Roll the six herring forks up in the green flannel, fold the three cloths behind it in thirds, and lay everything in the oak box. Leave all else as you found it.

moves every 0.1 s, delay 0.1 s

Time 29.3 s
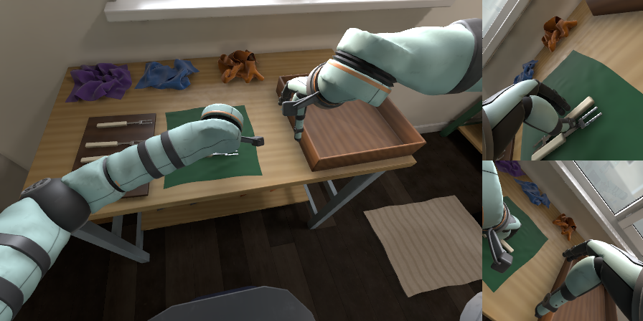C557 R531578327500600500482500598080t513490603i518589604m503590605e607519289 L494616336500600500522500402015t512475605i517448606m504447605e433583278

Lt501500500i500499500
hold
hold
L499495499m500499500
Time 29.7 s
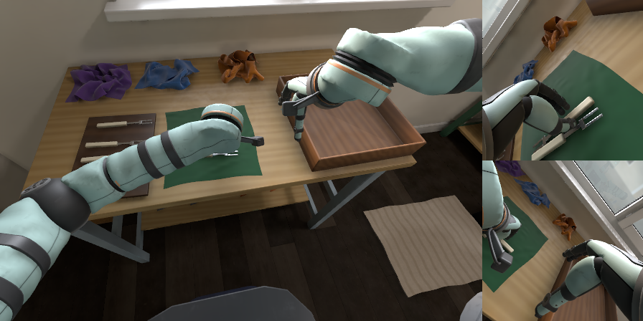C557 R531578327500600500482500598080t513490603i518589604m503590605e607519289 L494616336500600500522500402017t513475605i517446606m504447605e433583278

L499492499t500502500i501499500m500498500
L500489499e500493504
L499486498
L494485497t500502500i500498500m500498500
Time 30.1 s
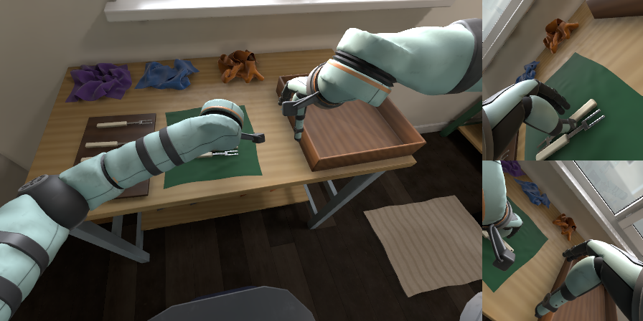C557 R531578327500600500482500598080t513490603i518589604m503590605e607519289 L494613336500600500522500402019t512477605i518445606m504445605e433581279

L488485496
L478485492t500502500i500497500m500498500
L468485489500501500500i500498500
L460486486t500502500i500498500m500498500
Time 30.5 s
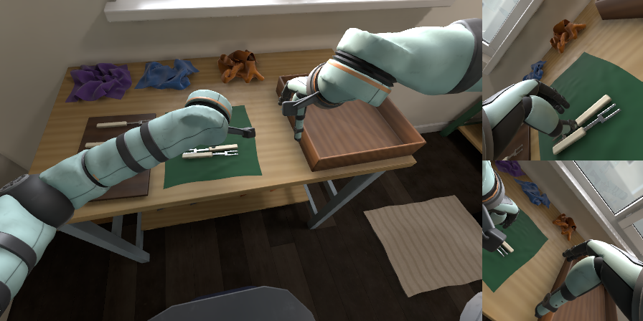C557 R531578327500600500482500598080t513490603i518589604m503590605e607519289 L487607334500600500522500402023t512478605i518443606m504443605e428580278

L454487484499501500500
L452489484499502500500t500502500i500498500m500498500
L452491484
L454495484500502500500
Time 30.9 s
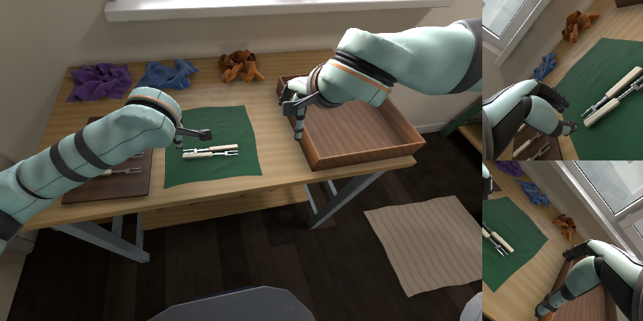C557 R531578327500600500482500598080t513490603i518589604m503590605e607519289 L467602328501600500519500402027t512480605i518441606m504441605e410580272

L456498485
L456499485499502501500
L455500485499502501500
L454502485500502500500
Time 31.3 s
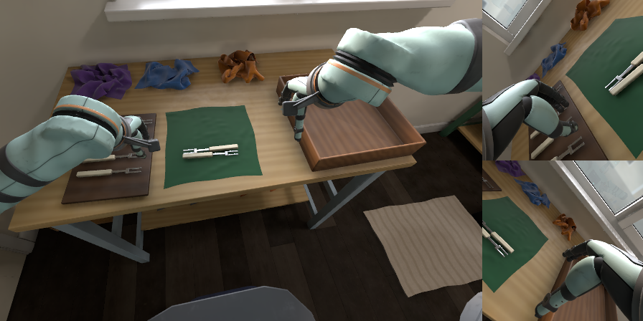C557 R531578327500600500482500598080t513490603i518589604m503590605e607519289 L447602322500600500516500401028t512481605i518440606m504441605e394579259

L455502485500502500500
L460502486
L466503488500501501500
L474505491
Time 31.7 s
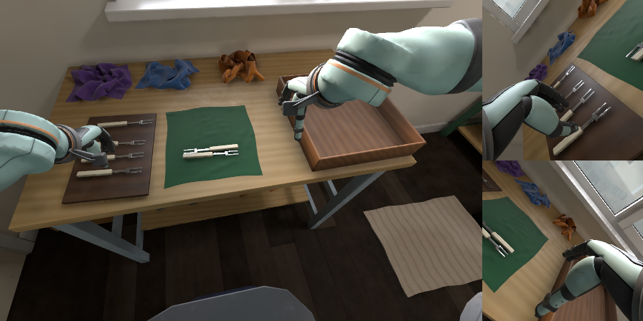C557 R531578327500600500482500598080t513490603i518589604m503590605e608519289 L429603316500600500514500401028t512481605i518440606m504441605e381575242

L482505493
L489507495499500500500
L493509497
L495509498500500500500
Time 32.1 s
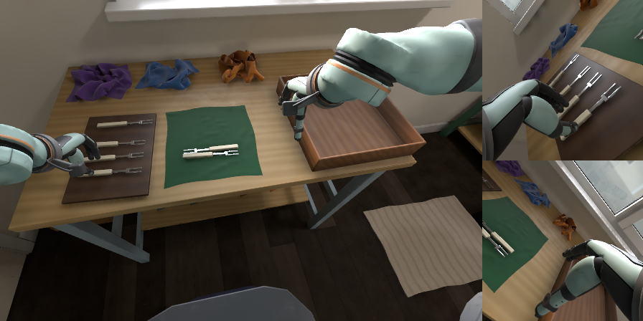C557 R531578327500600500482500598080t513490603i518589604m503590605e608519289 L421607313500600500513499401028t512481605i518440606m504441605e377574234

L498506498
hold
hold
hold
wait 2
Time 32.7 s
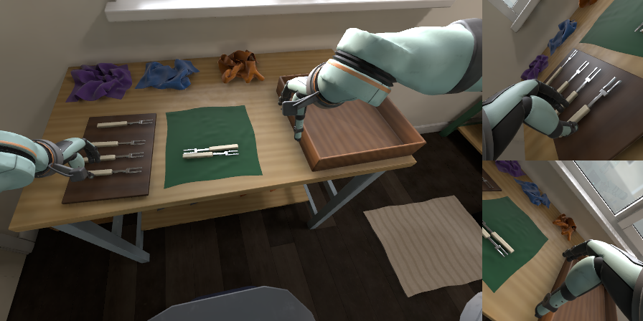C557 R531578327500600500482500598080t513490603i518589604m503590605e607519289 L421609313500600500513500401028t512481605i518440606m504441605e377575232

L501499500
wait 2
L501498499
hold
L501499499
L500501499
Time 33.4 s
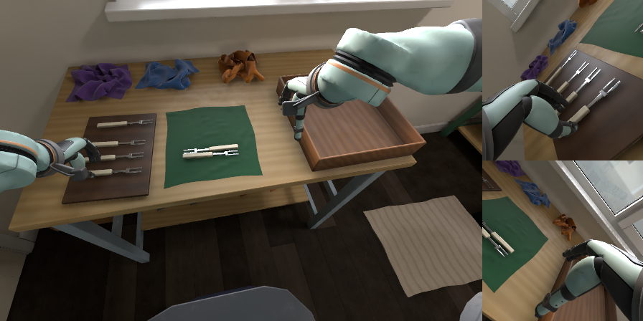C557 R531578327500600500482500598080t513490603i518589604m503590605e607519289 L421610313500600500513500401028t512481605i518440606m504441605e377575232

L500503499
L501504499
L501504499
L500504499
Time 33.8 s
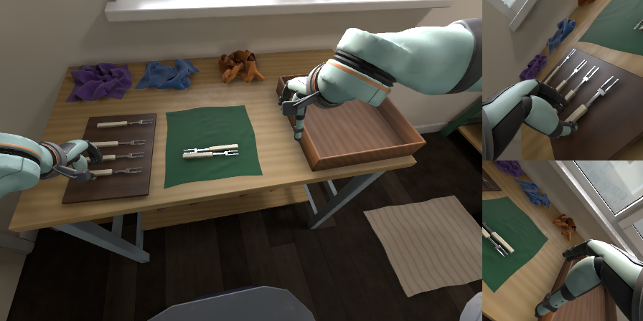C557 R531578327500600500482500598080t513490603i518589604m503590605e608519289 L421612313500600500513500401028t512481605i518440606m504441605e377576232

L500504499
L501504499
L501504499
L500503499
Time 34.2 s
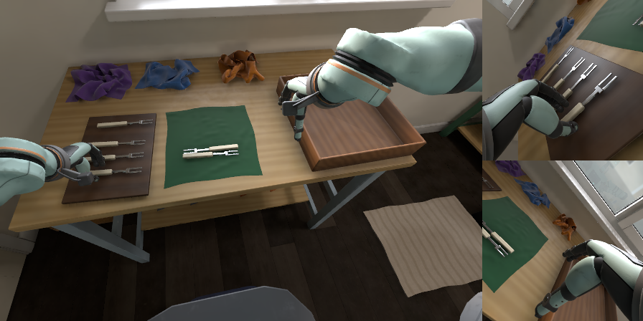C557 R531578327500600500482500598080t513490603i518589604m503590605e607519289 L421614313500600500513500401028t512481605i518440606m504441605e378577231

L500503499
hold
hold
hold
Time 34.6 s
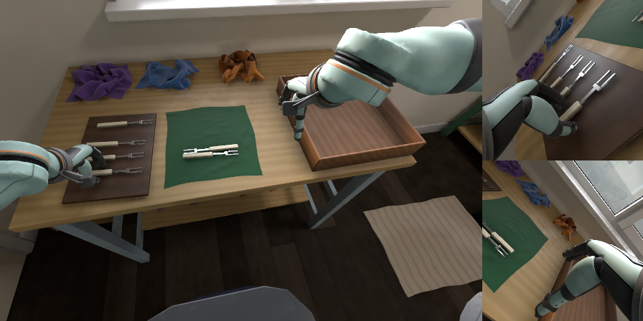C557 R531578327500600500482500598080t513490603i518589604m503590605e607519289 L421616313500600500513500401028t512481605i518440606m504441605e378578231

Lt501493500i500507500m500505500
hold
Li500507500m500505500
Lt500494500i500507500m500505500
Lt500495500i500507500m500505500
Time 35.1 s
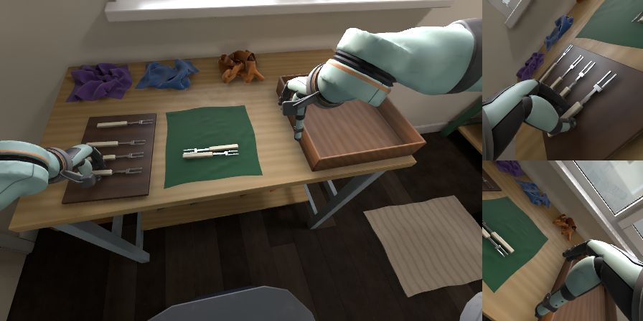C557 R531578327500600500482500598080t513490603i518589604m503590605e607519289 L421616313500600500513500401016t513474605i518447606m504445605e378578231

Lt500495500i500507500m500505500
Lt500499500i500502499m500505500
Lt500495498i499505498m500501499
Lt501488496i499509497m500502498
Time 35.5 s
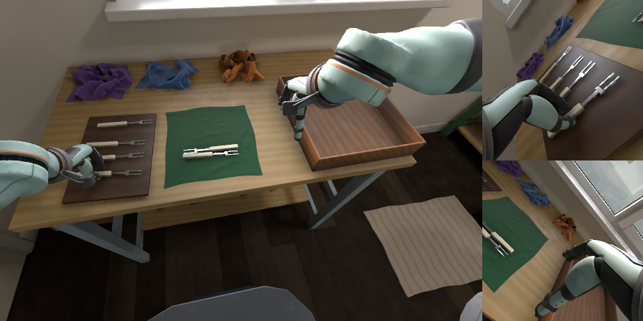C557 R531578327500600500482500598080t513490603i518589604m503590605e607519289 L421615313500600500513500401010t513473606i518451606m504450606e378578231

Lt501482494i499512496m500503498
Lt502481493i499513495m500505498
hold
Li499513495
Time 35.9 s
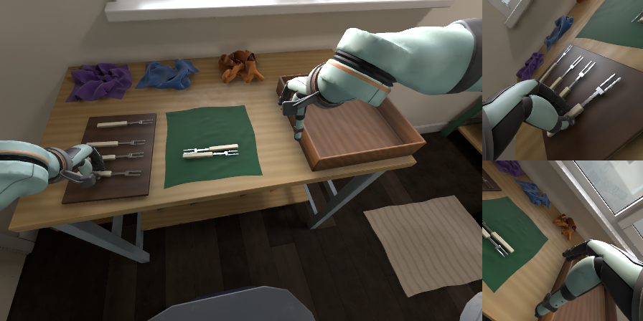C557 R531578327500600500482500598080t513490603i518589604m503590605e607519289 L421616313500600500513500401008t512471605i518452606m503449605e378578231

hold
hold
hold
L501497499
L501495499
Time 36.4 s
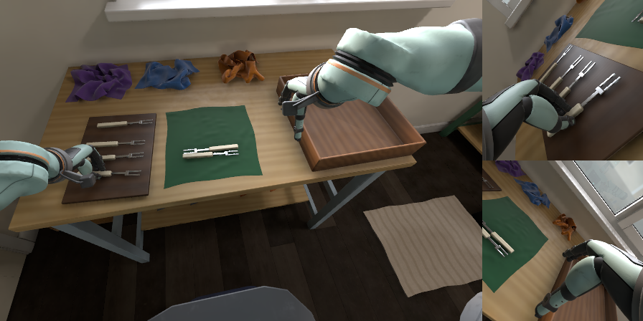C557 R531578327500600500482500598080t513490603i518589604m503590605e607519289 L421615313500600500513500401008t512471605i518451606m503449605e378578231

L500492500
L501489500
L505485501
L510481503
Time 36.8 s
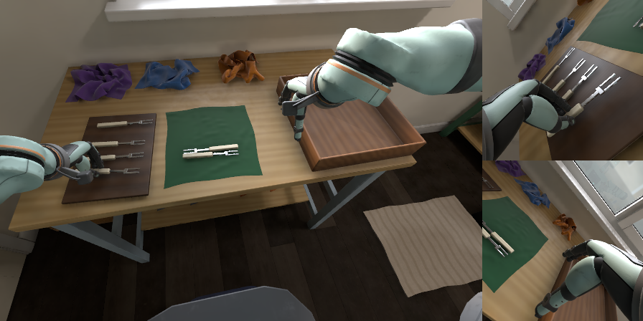C557 R531578327500600500482500598080t513490603i518589604m503590605e608519289 L421612313500600500513500401008t512471605i518451606m503449605e378577232

L517481506
L523483509
L528489512
L532496513
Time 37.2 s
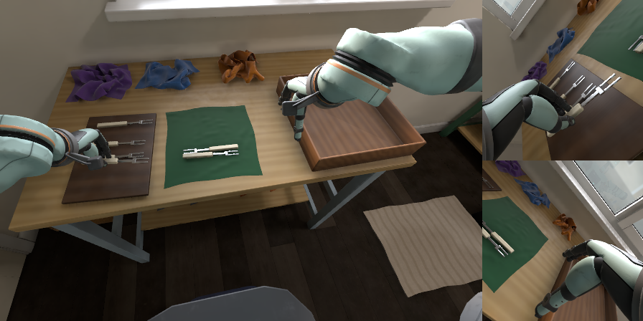C557 R531578327500600500482500598080t513490603i518589604m503590605e607519289 L430605317500600500513500401008t512471605i518451606m503449605e380576240

L539498515
L544498517500499500500
L547499519
L549499519501499500500
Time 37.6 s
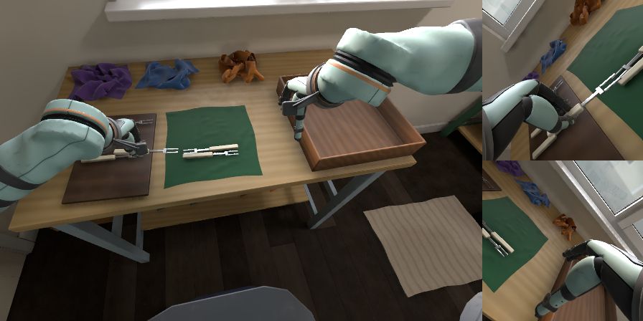C557 R531578327500600500482500598080t513490603i518589604m503590605e607519289 L447605324500600499514499401008t512471605i518451606m503449605e391579255

L548499518
L544499517
L537500514501499499500
L530501511
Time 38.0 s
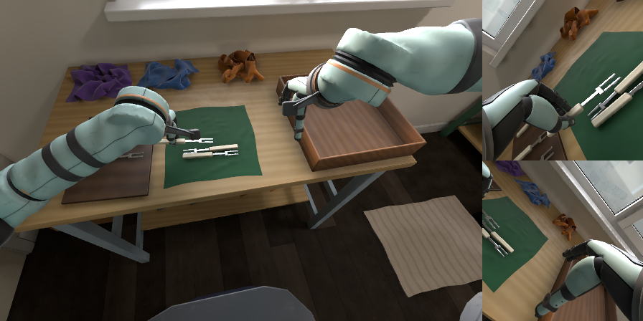C557 R531578327500600500482500598080t513490603i518589604m503590605e607519289 L467605333500600499515500401008t512471605i518451606m503449605e408581269

L523503508
L518505506
L514509504
L512512503
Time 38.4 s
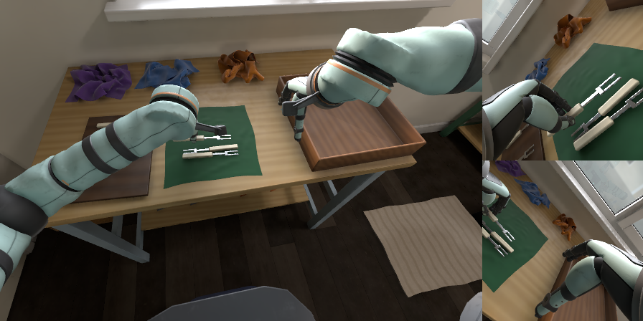C557 R531578327500600500482500598080t513490603i518589604m503590605e607519289 L477608337500600500516500401008t512471605i518451606m503449605e418581274

L508511502500500500500
L504508500
L501503499
hold
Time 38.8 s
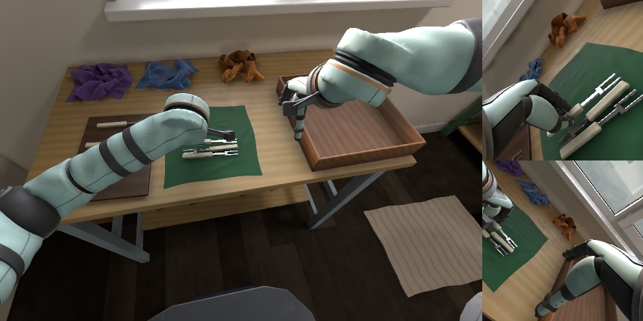C557 R531578327500600500482500598080t513490603i518589604m503590605e607519289 L480613338500600500516500401008t512471605i518451606m503449605e422583275

hold
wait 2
L498498499
hold
hold
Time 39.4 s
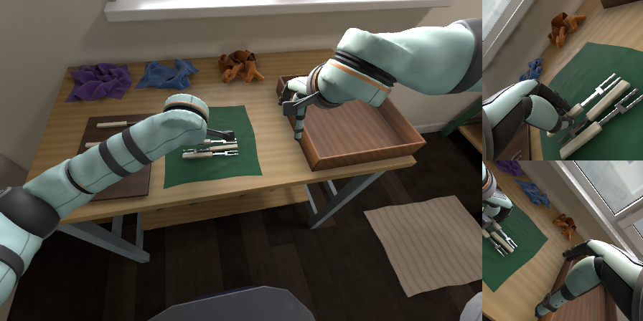C557 R531578327500600500482500598080t513490603i518589604m503590605e607519289 L480613338500600500516500401008t512471605i518451606m503449605e421583275

Lt504483494
hold
hold
L499499498
L499501498
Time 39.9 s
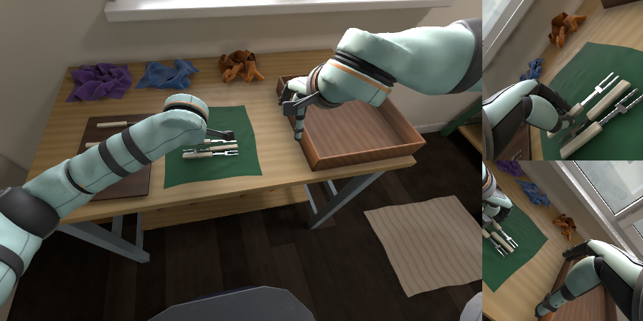C557 R531578327500600500482500598080t513490603i518589604m503590605e607519289 L480613338500600500516500401008t513471605i518451606m503450605e421583275

L500502499
L500502499
L499502499
L499501498
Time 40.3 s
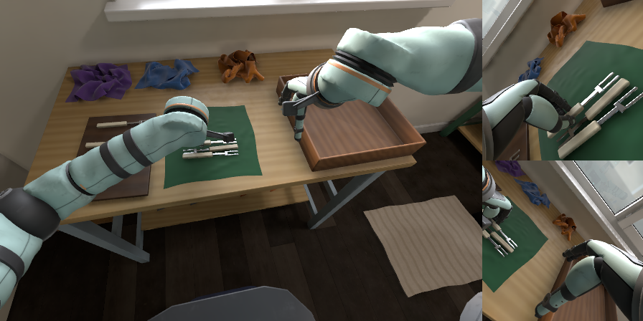C557 R531578327500600500482500598080t513490603i518589604m503590605e607519289 L480614338500600500516500401008t514471605i518451606m503450605e421584274

L500501498
L500502499t501483494
L499501499
hold
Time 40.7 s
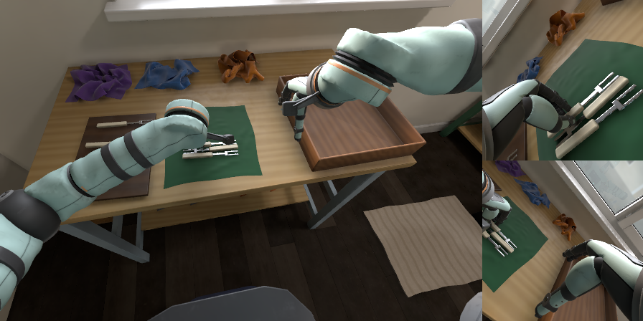C557 R531578327500600500482500598080t513490603i518589604m503590605e607519289 L480616337500600500516500401008t513471605i518451606m503450605e421585274

hold
hold
Lt501491498i500507498m500503499
Lt501500500i500501500m500501500
Lt500501500i500499500m500499500
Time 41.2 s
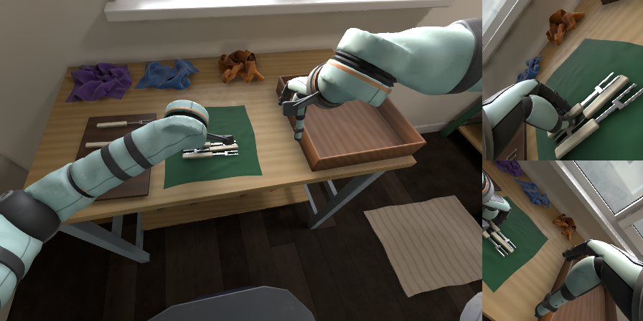C557 R531578327500600500482500598080t513490603i518589604m503590605e607519289 L480616337500600500516500401008t513471605i518451606m503450605e421585274

Lt500501500i500498500m500498500
Lt500501500i500498500m500497500
Lt500502500i500497500m500497500
Lt500503500i500497500m500497500
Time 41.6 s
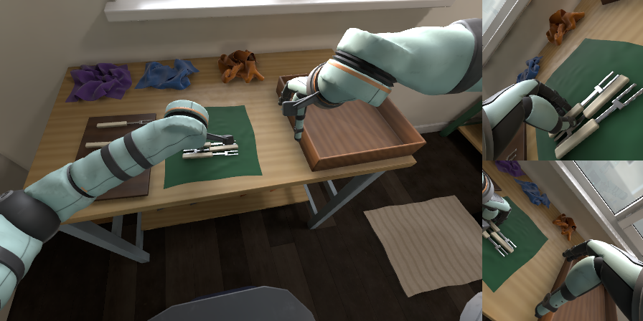C557 R531578327500600500482500598080t513490603i518589604m503590605e607519289 L480616337500600500516500401013t513474605i518449606m503448605e421585274

Lt500502499i500496499m500499499
Lt500500499i500498499
Lm500501500
hold
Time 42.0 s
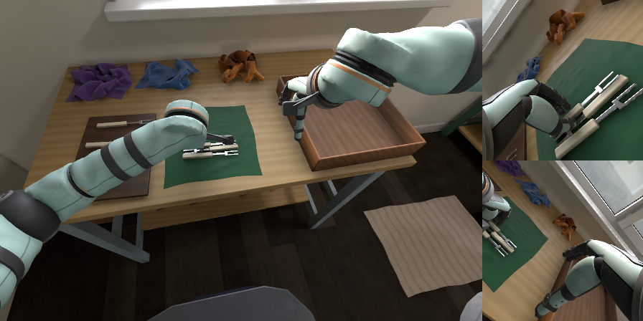C557 R531578327500600500482500598080t513490603i518589604m503590605e607519289 L480616337500600500516500401017t513476605i518446606m503446605e421585274

Li500501500
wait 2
L500495499t500501500i499500500m500499500
L500492499t500502500i500498500m500498500
L500488499
L498485498t500503500i500497500m500497500
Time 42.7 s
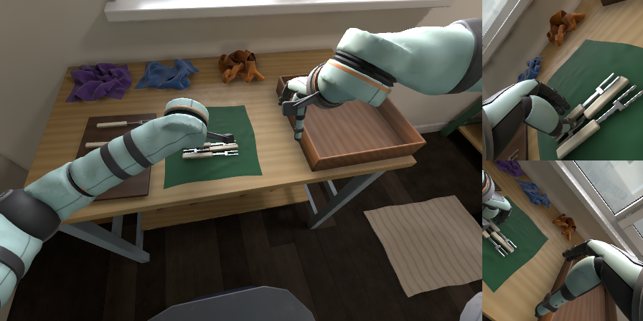C557 R531578327500600500482500598080t513490603i518589604m503590605e607519289 L480615337500600500516500401017t513476604i518446605m503446605e421584274

L491483497
L481481495t500502500i500497500m500497500
L469480491t500502500
L458480489t500502500i500498500m500498500
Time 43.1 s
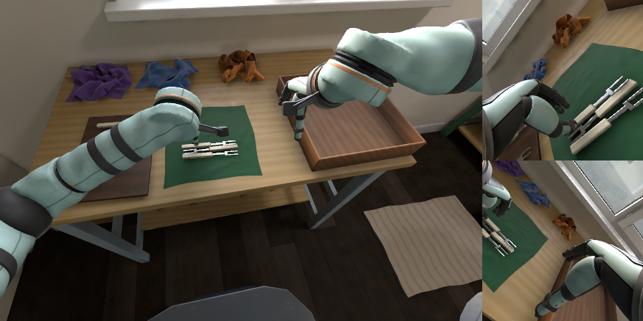C557 R531578327500600500482500598080t513490603i518589604m503590605e607519289 L476608337500600500516500401023t513478604i518443605m503443605e418582274

L453483488t500502500i500498500m500498500
L452488488
L453494488
L453499489
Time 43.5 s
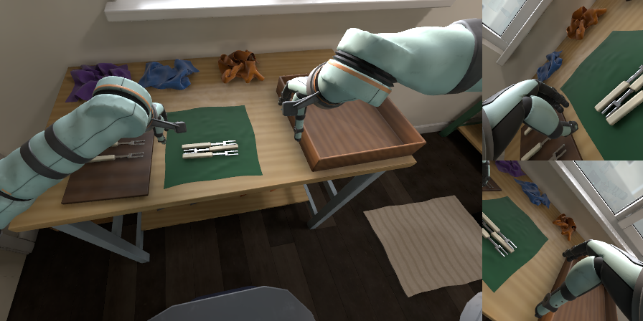C557 R531578327500600500482500598080t513490603i518589604m503590605e607519289 L457601332500600500516500401027t513480604i518441605m503440605e402580266

L452501489
L452502488
L455504489
L461505490500499500500
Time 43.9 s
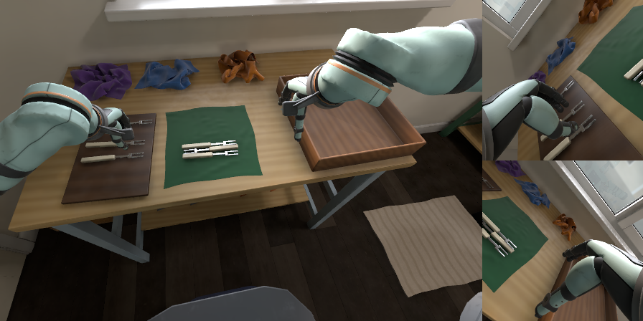C557 R531578327500600500482500598080t513490603i518589604m503590605e607519289 L436602327500600500516500401028t513480604i518440605m503440605e388578253

L470505492
L480506495
L487508497
L492510498
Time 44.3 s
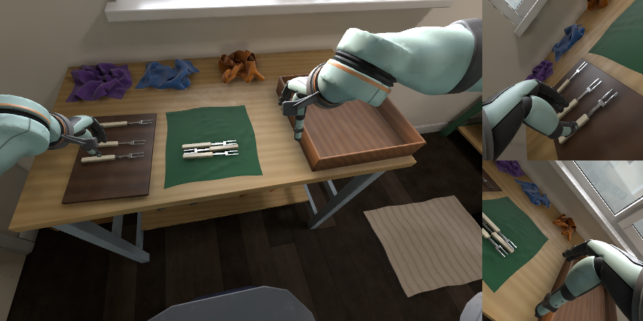C557 R531578327500600500482500598080t513490603i518589604m503590605e608519289 L422605324501600500516500401028t513480604i518440605m503440605e381576243

L496509498
L498506499
hold
L500500499
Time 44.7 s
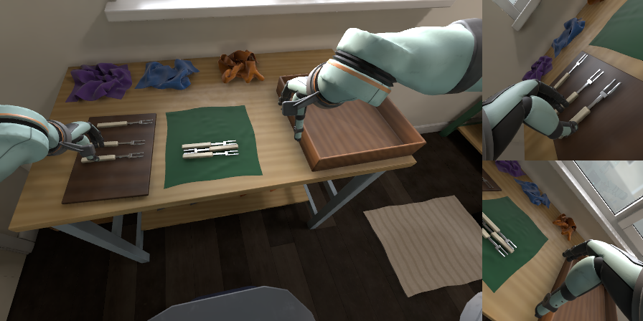C557 R531578327500600500482500598080t513490603i518589604m503590605e608519289 L419609324500600500516500401028t513480604i518440605m503440605e381578240

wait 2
L501498499
hold
L501498499
L502498499
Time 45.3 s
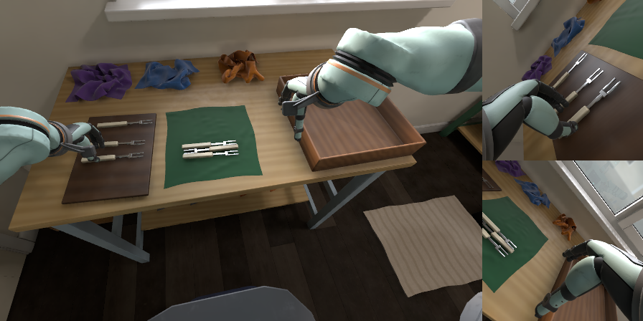C557 R531578327500600500482500598080t513490603i518589604m503590605e607519289 L419610324500600500516500401028t513480604i518440605m503440605e381578240

hold
hold
hold
L500500499
L500502499
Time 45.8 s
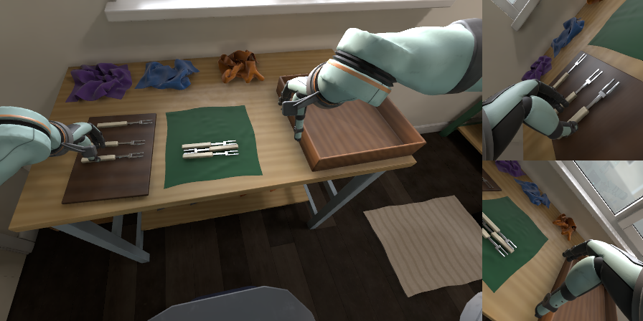C557 R531578327500600500482500598080t513490603i518589604m503590605e607519289 L420610324500600500516500401028t513480604i518440605m503440605e381578240

L500503499
L500503500
L500504500
L500504499
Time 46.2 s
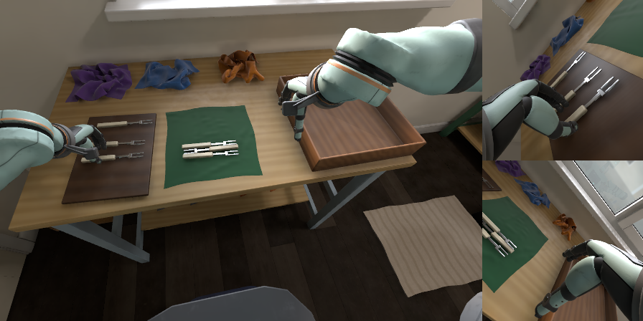C557 R531578327500600500482500598080t513490603i518589604m503590605e607519289 L420612324500600500516500401028t513480604i518440605m503440605e381579240

L500503499
L500503499
L500504499
L500504499
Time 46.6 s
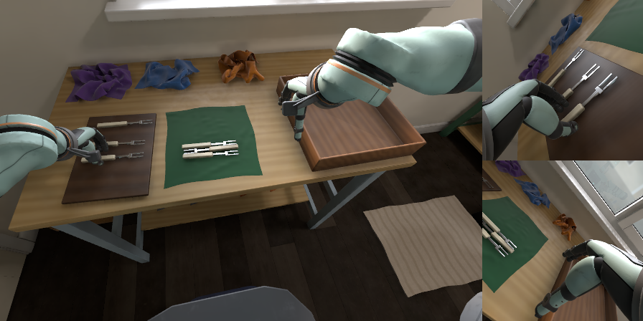C557 R531578327500600500482500598080t513490603i518589604m503590605e607519289 L420614324500600500516500401028t513480604i518440605m503440605e382580239

L500503499
hold
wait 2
Lt500495500i500506500m500505500
hold
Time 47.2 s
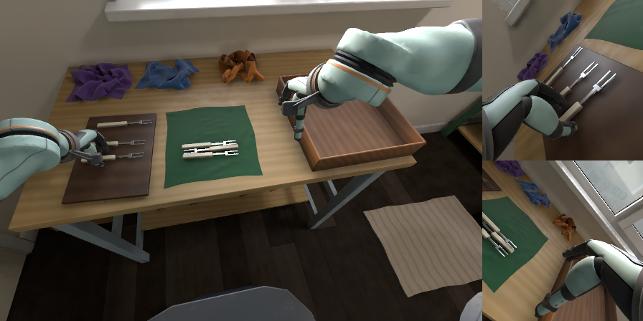C557 R531578327500600500482500598080t513490603i518589604m503590605e607519289 L419616324500600500516500401028t513480604i518440605m503440605e382581239

Li500506500m500505500
Lt500496500i500506500m500505500
Li500506500m500505500
Lt500497500i500506500m500505500
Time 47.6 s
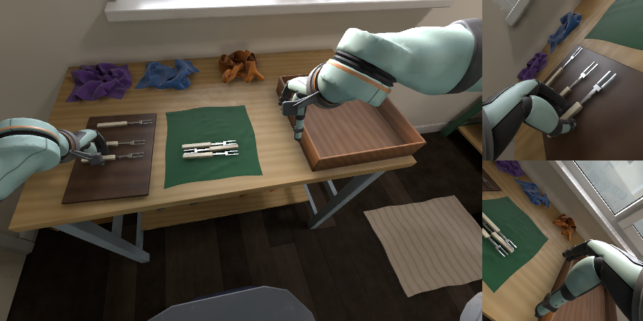C557 R531578327500600500482500598080t513490603i518589604m503590605e607519289 L419616324500600500516500401017t513476604i518447606m503446605e382581239

Lt500497501i500506500m500506500
Lt500501500i500502500m500505500
Lt500499500i500503499m500501500
Lt501492497i499506497m500501498
